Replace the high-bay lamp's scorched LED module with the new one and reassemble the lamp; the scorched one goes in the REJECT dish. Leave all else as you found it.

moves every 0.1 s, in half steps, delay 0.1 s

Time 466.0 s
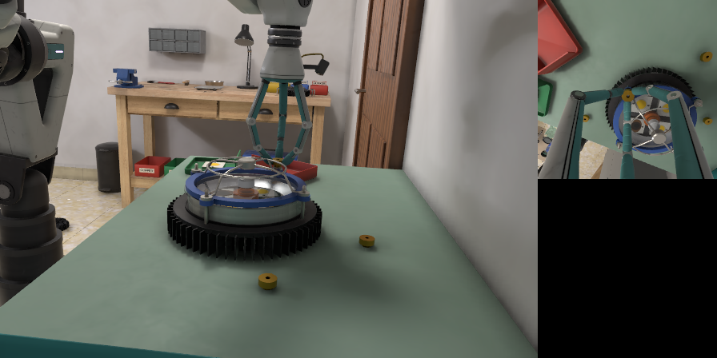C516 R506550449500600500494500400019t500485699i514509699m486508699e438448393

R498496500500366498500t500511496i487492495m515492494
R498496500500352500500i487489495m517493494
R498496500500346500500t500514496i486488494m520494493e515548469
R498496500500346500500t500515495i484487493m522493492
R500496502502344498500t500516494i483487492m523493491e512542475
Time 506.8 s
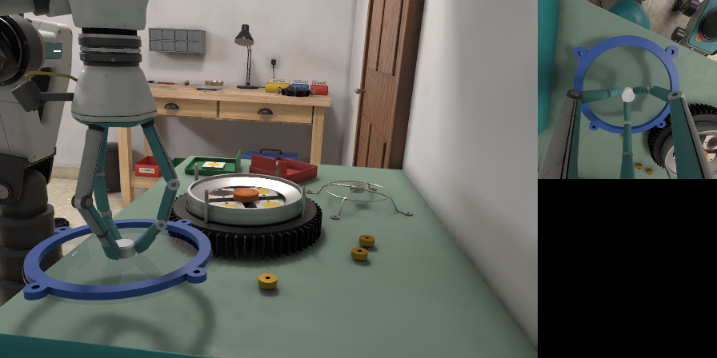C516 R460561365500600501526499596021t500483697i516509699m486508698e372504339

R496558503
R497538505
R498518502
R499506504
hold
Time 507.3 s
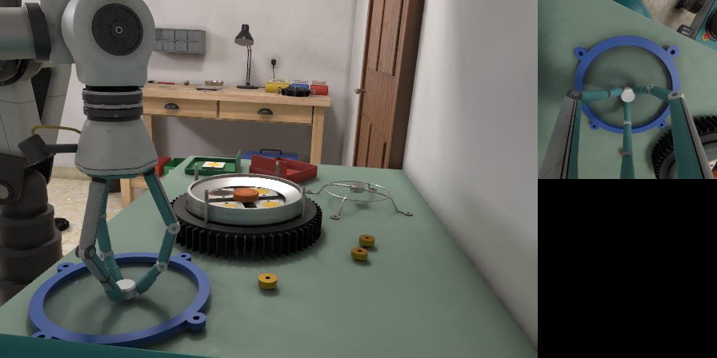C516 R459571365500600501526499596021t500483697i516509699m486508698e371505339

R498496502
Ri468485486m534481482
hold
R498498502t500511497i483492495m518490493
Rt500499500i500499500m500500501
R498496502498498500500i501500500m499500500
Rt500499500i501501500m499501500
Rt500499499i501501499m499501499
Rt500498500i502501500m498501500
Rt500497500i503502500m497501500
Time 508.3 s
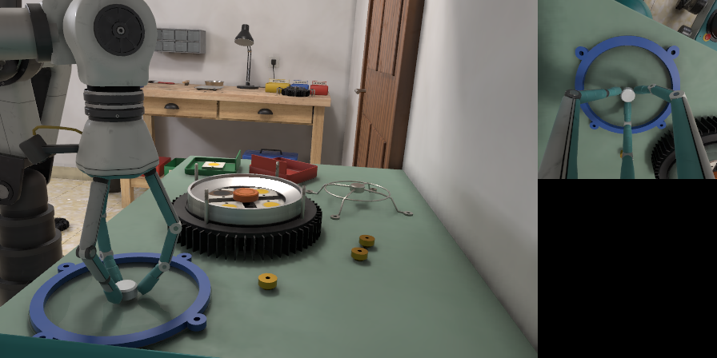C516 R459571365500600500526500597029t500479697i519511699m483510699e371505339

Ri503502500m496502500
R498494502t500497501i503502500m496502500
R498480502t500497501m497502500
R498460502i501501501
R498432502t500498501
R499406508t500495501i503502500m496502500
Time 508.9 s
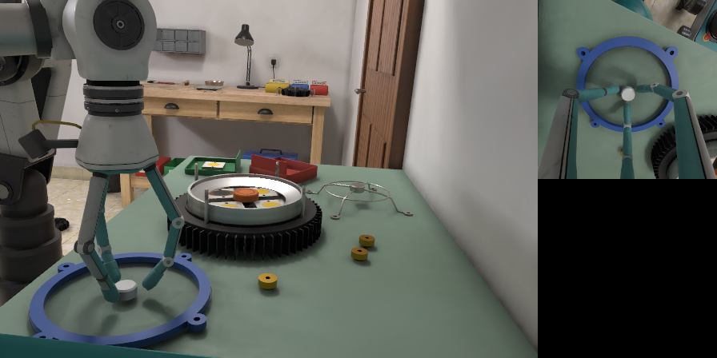C516 R459567365500600500526500597038t500475699i523513699m478513699e372504339

R511386526t500490501i508504500m491505501
R524380553t500486500i512507500m487507500
R544404587500500500500t500484500i514508500m486508500
R560436615t500484500i515509500m485508500e599440517
R567468634t500484500i515509500m485509500e612438524
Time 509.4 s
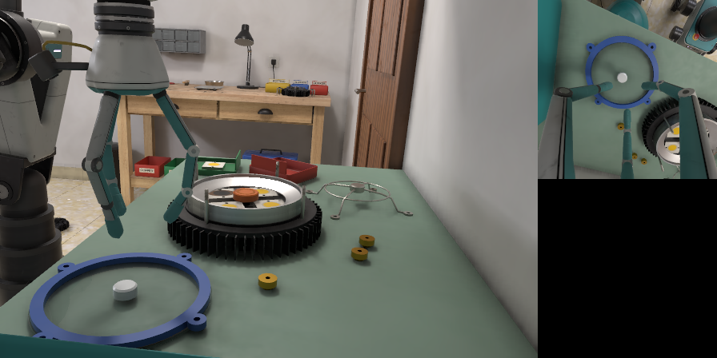C516 R464546374500600500526500597074t500456700i537521700m463522699e385496340

R572484641t500484500i515509500m485509500e614436532
R573492643t500483500i515509500m485509500
R573494643t500483500i515508500m485508500
R572496641t500483500i515508500m485508500
R570496638t500484500i515508500m486508500
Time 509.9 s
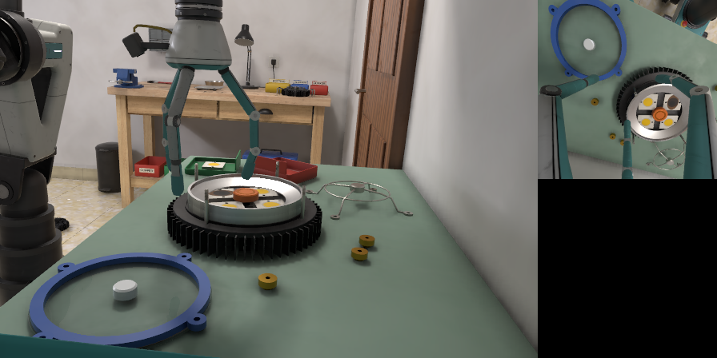C516 R482543405500600499526501597137t500425700i565537700m435537700e411483350

R561496621t500484500i514509500m486509500e594466560
R549494601t500485500i514508500m486508500
R533494569
R520496541
R508498519t500499500
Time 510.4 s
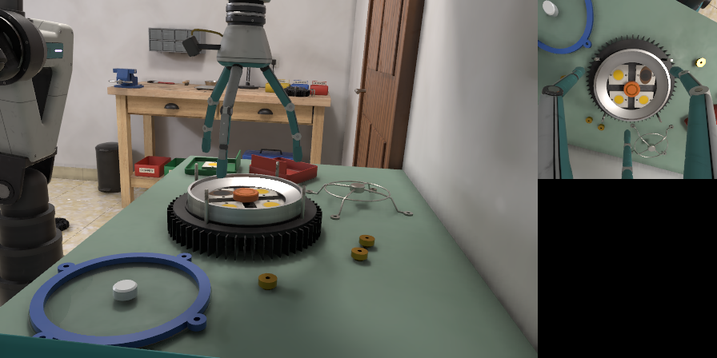C516 R492543425500600499526501597175t500404700i584548700m416548700e427477361

hold
hold
hold
hold
Rt500495497i504502497m496502497
Rt500486492i512507492m488507492
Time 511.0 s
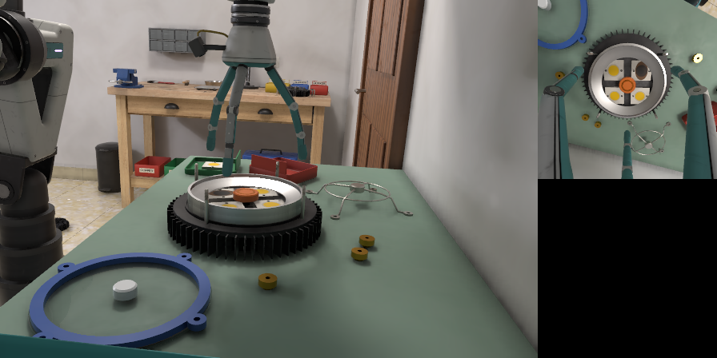C516 R492543425500600500526500597175t500400698i586549698m414549698e427477361

Rt500478487i519511486m481511486
Rt500479487i519511486m481511486
Rt500487491i513508490
Ri506504495m494504495
hold
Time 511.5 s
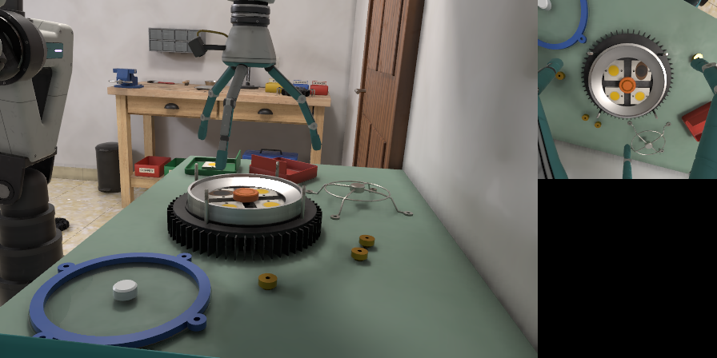C516 R492543425500600500526500597175t500377684i608562682m393562682e427477361

Rt500498499
Rt500503501i497498501m503498501
Rt500506502i495497502m505497502
Ri495497503m505497503
Rt500505503i495497504m505497504
Rt500503501i496498502m504498502
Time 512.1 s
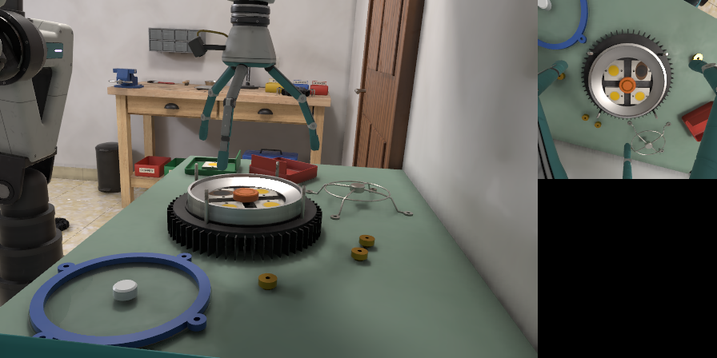C516 R492543425500600500526500597175t500384686i602559685m399558686e427477361

Rt500512505i485491507m515491507
Rt500502501i496497502m504498502
Rt500508504i489493506m511494506
Rt500514505i481489507m518490507
Rt500495498i507504497m493504497
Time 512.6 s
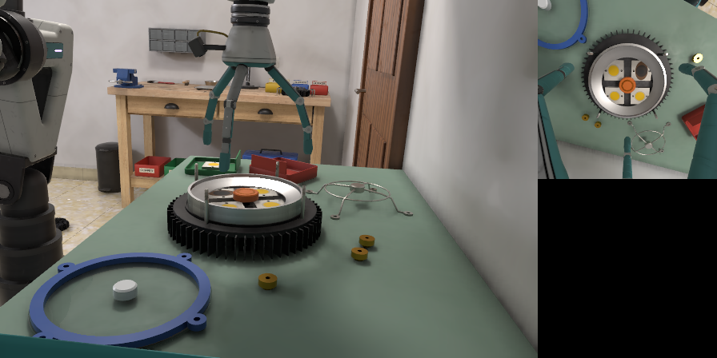C516 R492543425500600500526500597175t500398692i584548694m416549694e427477361

Ri515509494
Rt500487495
hold
R498510502500502500500
R498530502
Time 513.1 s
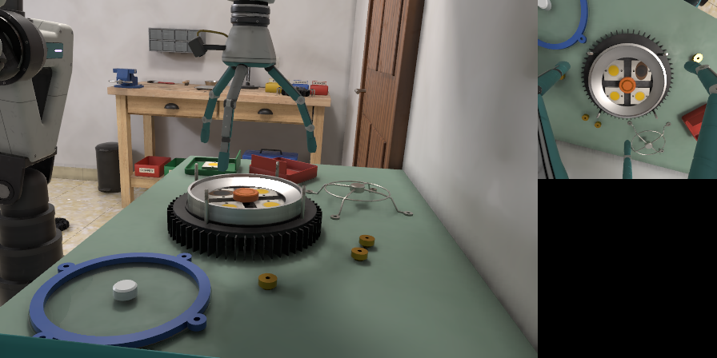C516 R492544426500600500526500597175t500386688i599557688m401557688e427477361

R498556502
R498576502
R498576502e504532491
R496562503e499524496
R496538503
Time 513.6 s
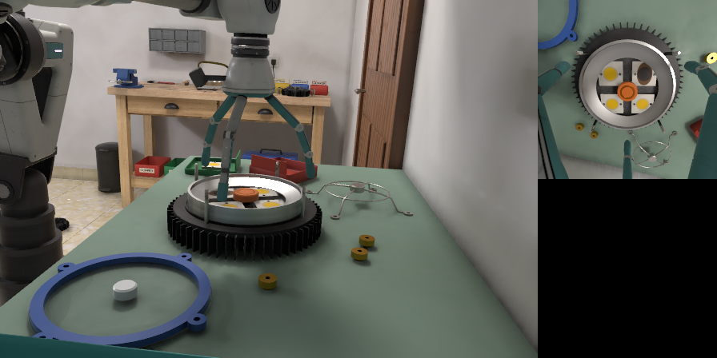C516 R492558426500600500527500596175t500386688i599557688m401557688e428483360

R496518503
hold
R498500502
Rt500505504i494497505m504497504
Rt500511508i489494508m509495508
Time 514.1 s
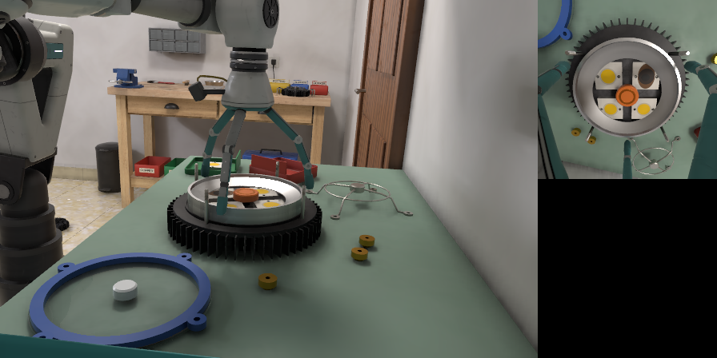C516 R492560426500600500527500596175t500387689i598557689m402557689e428484360

Rt500512508i488493508m510494508
Rt500512508i489494507m511494508
Rt500500499i501500500m511494505
Rt500505501i495497502m507496502
Rt500511503i486492505m513492504
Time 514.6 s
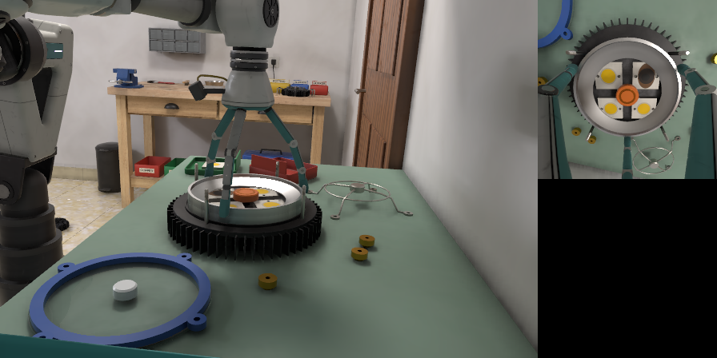C516 R492559426500600500527500596175t500395694i591552695m412551696e428484360

Rt500517506i477488507m516491505
Rm516490506
Ri480488507m517490506
Ri482488507
Ri482487507m517491506
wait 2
R498484502
R498466502
R498450502
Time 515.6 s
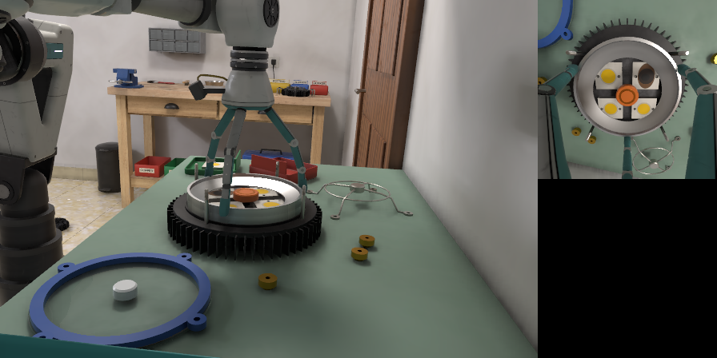C516 R492557426500600500527500596175t500397695i589551695m412551696e428483360

R498442502
R498438502
R496436499
R489424484
R475420462e462480480
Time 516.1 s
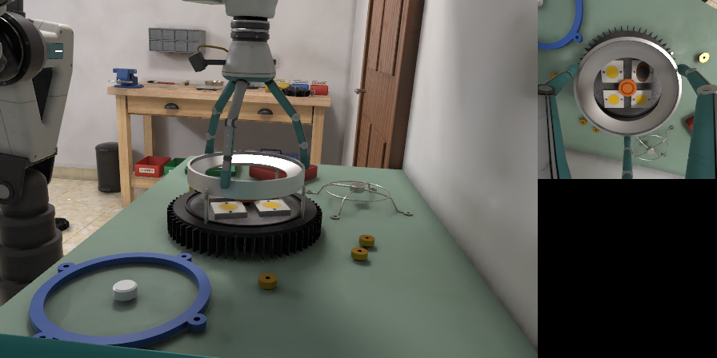C516 R492544424500600500527500596175t500397695i589552695m412551696e427479360

R458432426e434494459
R440456395e408514441
R428480373t501516505i481487507m516491506e390534433
R425492365500498502500t501516505
R423498366t501515505
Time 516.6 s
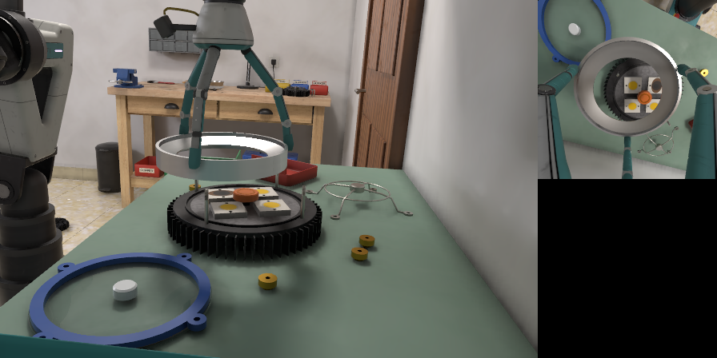C516 R481537404501600501526499596175t500397695i589552695m412551696e408481349

R425496365t501515505i481486507
R423498366498498500500t502515505
R425502367t502515505
R429528377t502515505
R438558391t502515505
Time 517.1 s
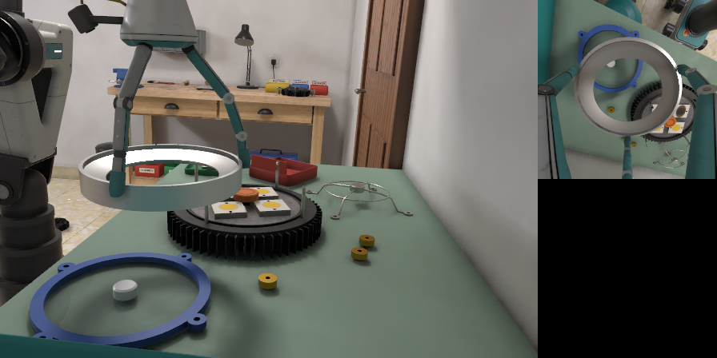C516 R465538375501600501525499597175t500397695i589552695m412551696e385494341

R456596425t502515505
R474618458t502515505m516491506
R487618486t502515505
R496600499t502515505
R498570502t502515505i480486507
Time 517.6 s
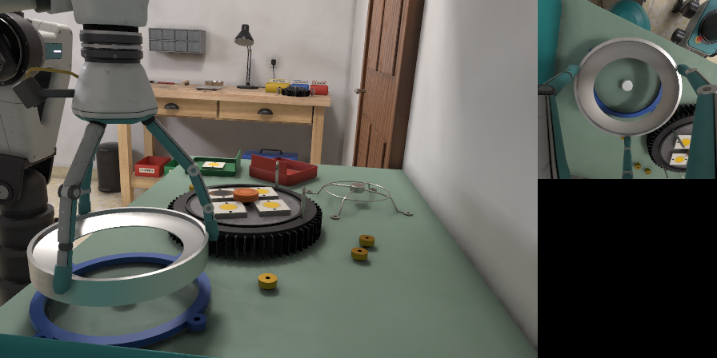C516 R459562365500600500525500597175t500398695i589552695m412552696e373503339

R498546502t502515505
R498524502t502515505
Rt502515505m516492505
Rt502515505
Rt502515505
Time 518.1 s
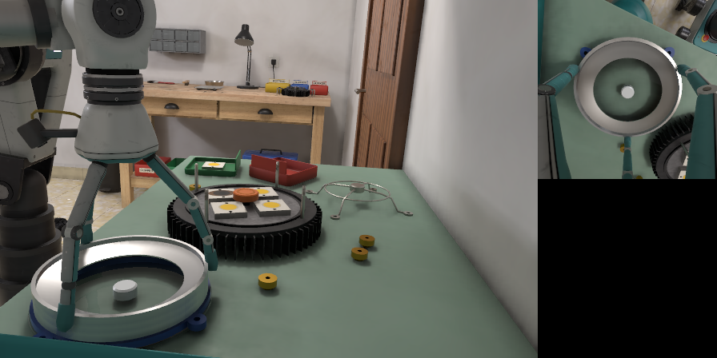C516 R459566365500600500525500597175t500397695i589552695m412552696e372504339

Rt502515505
Rt502515505m515492506
R498496502500500500500t502515505
Rt502515505
Rt502515505
Rt502515505
R498496502500500500500t502515505
Rt502515505
Rt503515505m515492505
Rt503515505
R498498502t502510504i486490506m510494504
Rt501503501i496497502m503498501
R498500502502498500500t500499500i501500500m499500500
Rt500499499i501501499m499501499
Rt500499499i501501499m498501499
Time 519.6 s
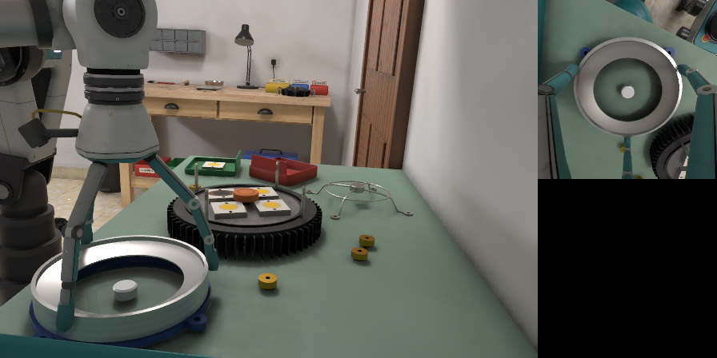C516 R460567365500600500524500597175t500395695i591553695m410552695e372504339

Rt500498498i502501498m498502498
Rt500494495i505503495m494504495
Rt500492494i507504494m493504494
Rm494503495
Rt500497498
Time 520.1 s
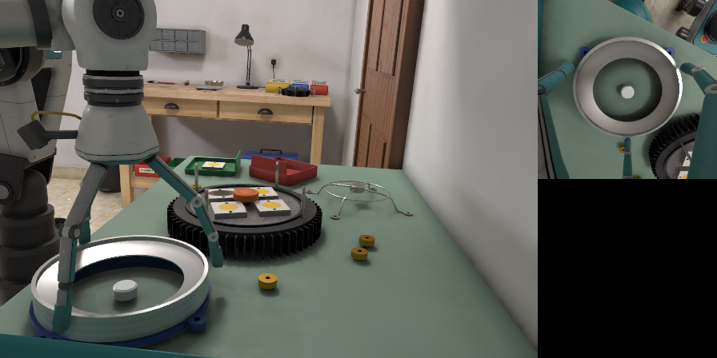C516 R459567365500600500524500597175t500388688i597556689m403556689e372504339

R498486502
R498470502t500499500
R498446502
R499426504i500499500
R505406517t500505504i495496505m505497505
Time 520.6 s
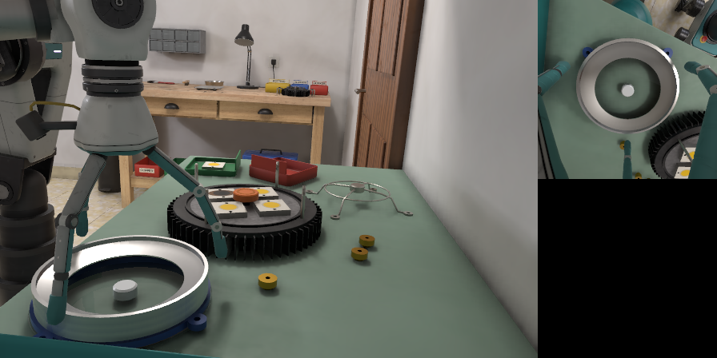C516 R459562365500600500524500597175t500385688i599557688m402557688e372503339

R515388538500502500500t500511508i490494508m509494508
R535398571t500513508i490494508m510493508
R551428603t500513507i489494507m511493507
R566464628t500512504i490494504m511494504e608448521
R572488639500502500500t500509503i490495503m509495503e615448528
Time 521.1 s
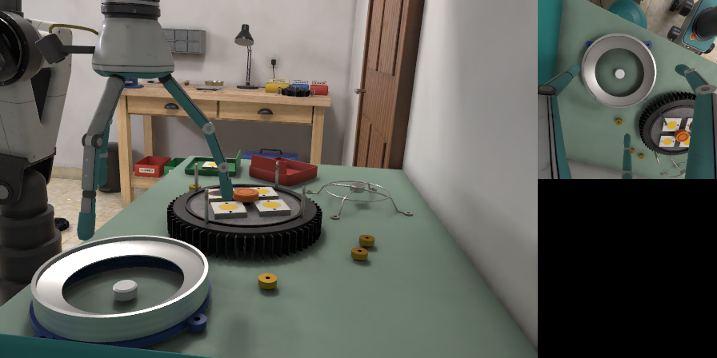C516 R466543377500600500525500597175t500402698i586549698m414549698e388495341

R573498643500502500500t500510501i491495501m508495501e621450537
R573502643t500512500i490494500m510494500e622458545
R573502643t500511500i490494500m510494500e621462553
R572504641502502500500t500511500i490494500m510494500e617464560
R564504631t500512500i490494500m511494500
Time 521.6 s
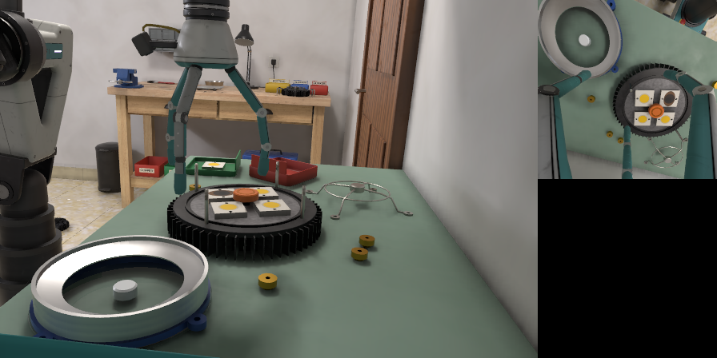C516 R483543409500600500526501597143t500422700i567539700m432539699e414485351

R555504610t500511500i490494500m511494500
R539500582t500512500i490494500m511494500
R523500551t500512500i490494500m511494500
R511498526t500512500i490494500m511494500
R504498511t500512500i490494500m511494500
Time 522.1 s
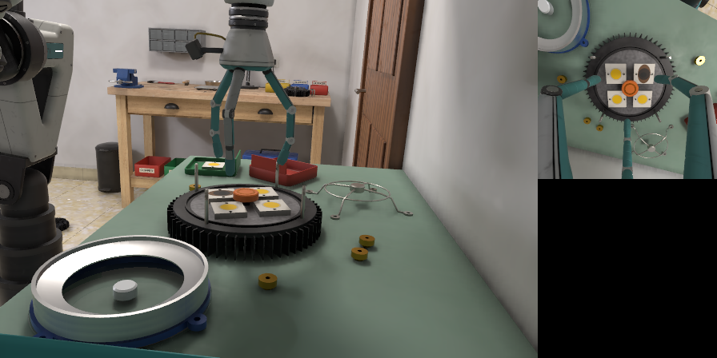C516 R492544425499600500527500596106t500441700i552530700m449530699e428482360

Rt500512500i490494500m511494500
Rt500512500i489494500m510494500
Rt500512500i489494500m510494500
Rt500511500i489494500m509494500
Rt500504499i495498499m505497499
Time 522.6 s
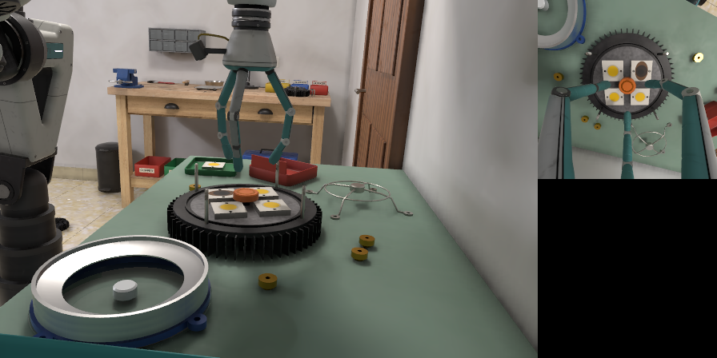C516 R492544426500600500527500596067t500461700i535520700m465520699e428482360

Rt500501500i499500500m501500500
Rt500501500i499499500m501500500
Rt500507499i492495499m508496499
Rt500501500i498499500m502499500
Rt500503500i496498500m504497500
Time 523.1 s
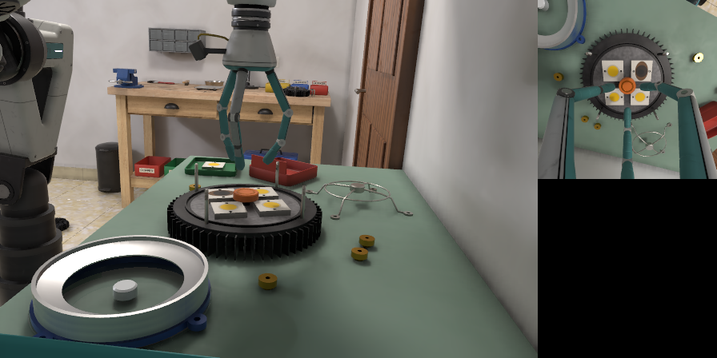C516 R492544426500600500527500596052t500467699i528516699m473516699e428482360

Rt500497501i503502501m497501501
hold
Rt500498500
Rm499501500
hold
R498510502
R498528502
R498552502
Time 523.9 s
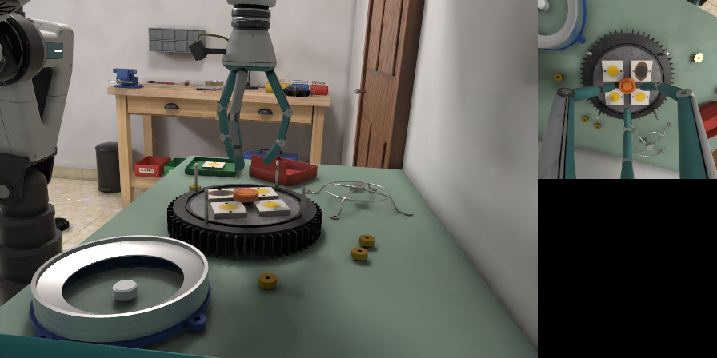C516 R492546426500600500527500596056t500466699i530517700m471517699e428482360

R496568503e499526492
R496566503
R496552503498500498500
R498532500
hold
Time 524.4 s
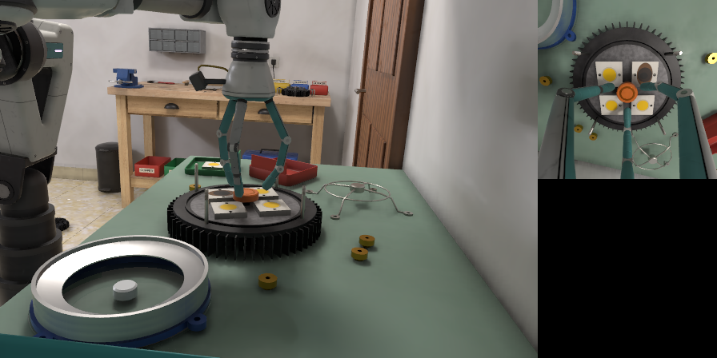C516 R492558426500600500527500596056t500466699i530517700m471517699e429487359

hold
Ri499499500
Rt500506500i495497500m505497500
Rt500511500i490494500m510494500
Rt500511500i490494500m510494500
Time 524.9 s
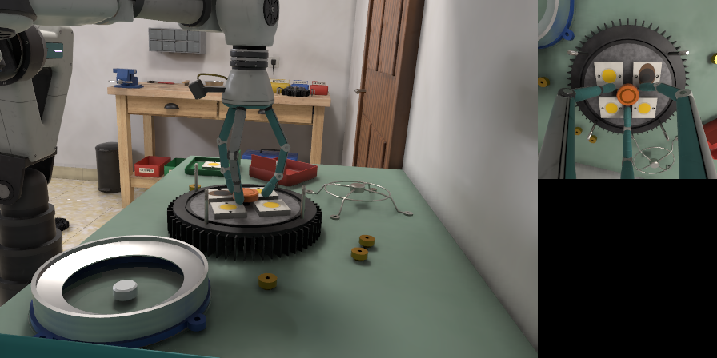C516 R492559425500600499527501596044t500472699i525514700m475514699e429487359

Rt500510497i486492496m513493496
Rt500522492i469482487m530483488
Rt500536485i454473475m546474476
Rt500537484i452472473m548473474
Rt500536485i452472474
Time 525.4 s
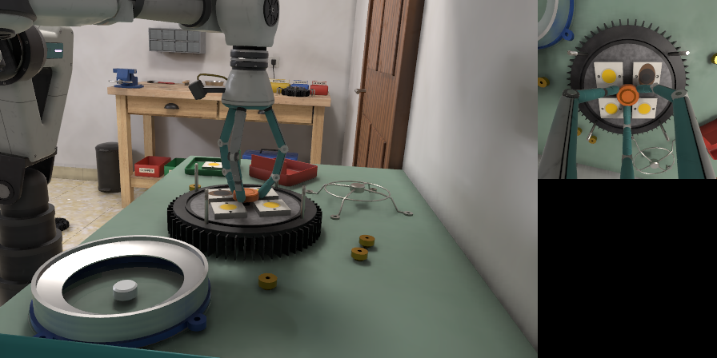C516 R492559425500600499527500596036t500477698i522513699m478512699e429487359

R499496504500500500500m548473474
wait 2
R499492504
R499488504
R499484504m549474474
R499480504
R499476504
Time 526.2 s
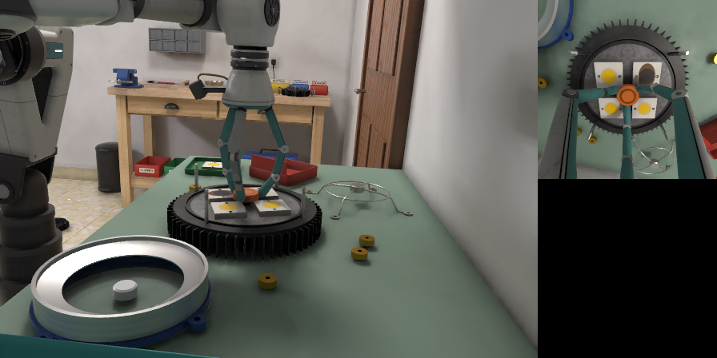C516 R492558425500600500527500596036t500477697i522513699m478513699e429487359

R496484503i451472473
R498488500
R498488500
R498488500
hold
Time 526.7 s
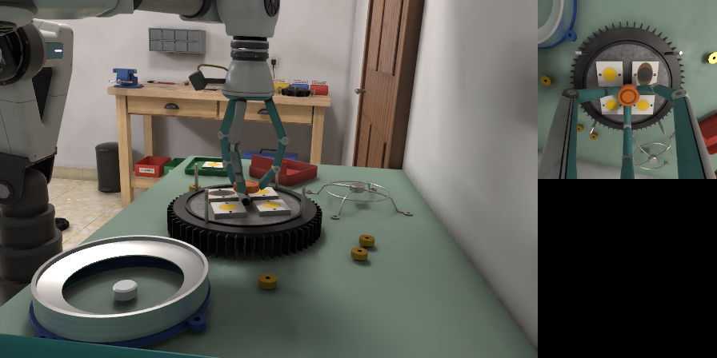C516 R492555425500600500527500596036t500477697i522513699m478513699e429486360

hold
Rt500534487i451473473
hold
hold
R498476502
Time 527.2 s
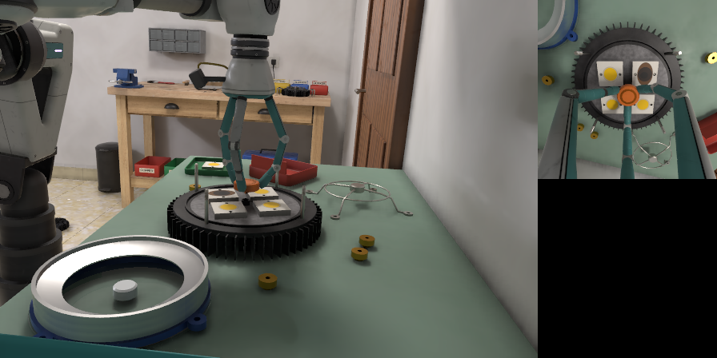C516 R492555425500600500527500596036t500477697i522513699m478513699e429486360

R500452500
R508416488
R519400472e493464505
R542414442
R563448411i450473472m549474473
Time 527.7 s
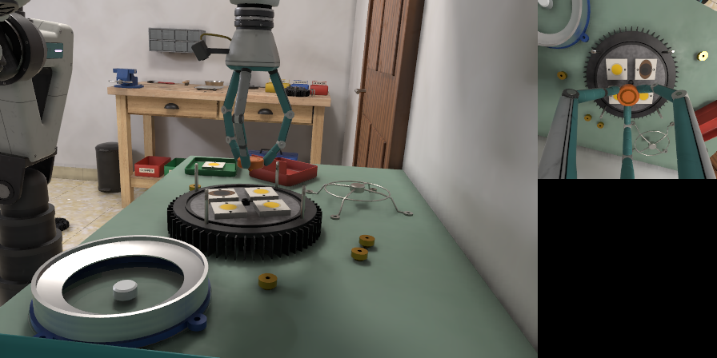C516 R497539419500600500527500596036t500477697i522513699m478513699e428480360

R580486390
R588508380
R588520378e513518502
R586524381e518518509
R581540386e525520514
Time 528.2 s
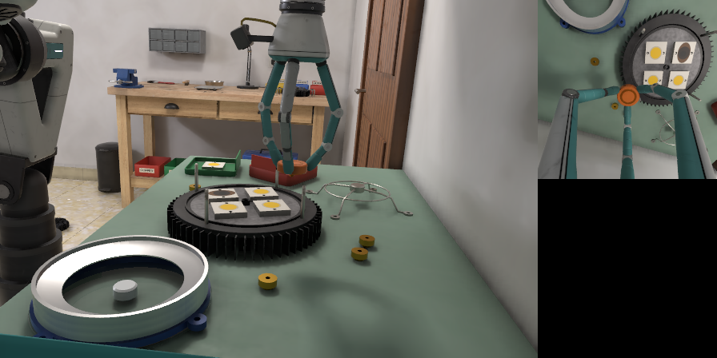C516 R515542394499600500527500596036t500477697i522513699m478513699e430483361

R577560397e527530515
R559590420e522538510
R537610447
R518610474t500533488i450473473m550475473
R506594491
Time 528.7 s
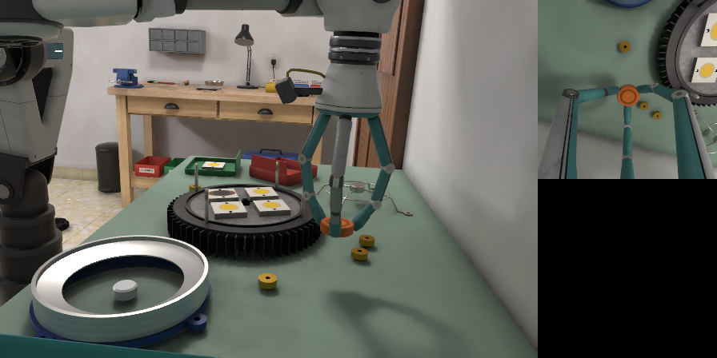C516 R525560380499600500527500596036t500477697i522513699m478513699e434491363

R500566500
R496544503
hold
R498508502
hold
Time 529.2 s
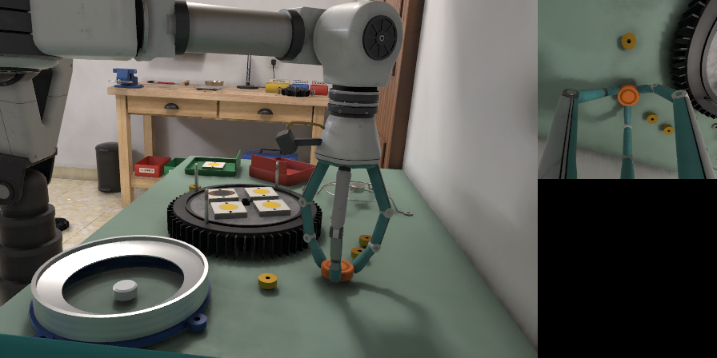C516 R525569380500600499527500596036t500477697i522513699m478513699e434495362

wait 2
Rt500525492i461479482m539480482
Rt500509498i486493496m514493496
Rt500499500i501500500m499500500
Rt500499500i501500500m499501500
Rt500498500i501501500m499501500
Rt500498500i501501500m499501500
Rt500494500i505503500m495502500
